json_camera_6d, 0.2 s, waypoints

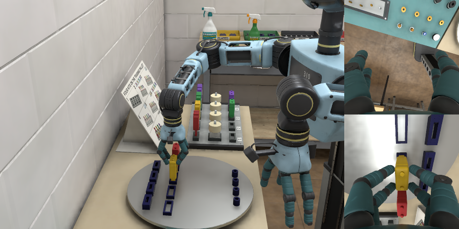R 5 151 1432, 2 91 42, -99 -3 10, 23, tips 19 -19 131, 19 20 131, -19 20 131, -19 -18 131. L 227 169 836, 2 91 42, -16 -41 90, 112, tips 19 66 131, 19 -66 131, -19 -66 131, -19 66 131. Base. Camera 843, -2 -91 -42
{"right": {"position": [0.005, 0.151, 1.432], "rotation": [-0.106, 0.415, -0.904, -0.994, -0.027, 0.104], "gripper": 0.023, "thumb": [0.019, -0.019, 0.131], "index": [0.019, 0.020, 0.131], "middle": [-0.019, 0.020, 0.131], "ring": [-0.019, -0.018, 0.131]}, "left": {"position": [0.227, 0.169, 0.836], "rotation": [-0.986, 0.085, -0.142, -0.165, -0.410, 0.897], "gripper": 0.112, "thumb": [0.019, 0.066, 0.131], "index": [0.019, -0.066, 0.131], "middle": [-0.019, -0.066, 0.131], "ring": [-0.019, 0.066, 0.131]}, "base": [0.000, 0.000, 0.000]}

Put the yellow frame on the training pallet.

{"right": {"position": [0.004, 0.138, 1.427], "rotation": [-0.106, 0.415, -0.904, -0.994, -0.027, 0.104], "gripper": 0.004, "thumb": [0.019, -0.006, 0.127], "index": [0.019, 0.002, 0.125], "middle": [-0.019, 0.002, 0.125], "ring": [-0.019, -0.002, 0.125]}, "left": {"position": [0.226, 0.170, 0.836], "rotation": [-0.986, 0.084, -0.143, -0.165, -0.408, 0.898], "gripper": 0.112, "thumb": [0.019, 0.066, 0.131], "index": [0.019, -0.066, 0.131], "middle": [-0.019, -0.066, 0.131], "ring": [-0.019, 0.066, 0.131]}, "base": [0.000, 0.000, 0.000]}
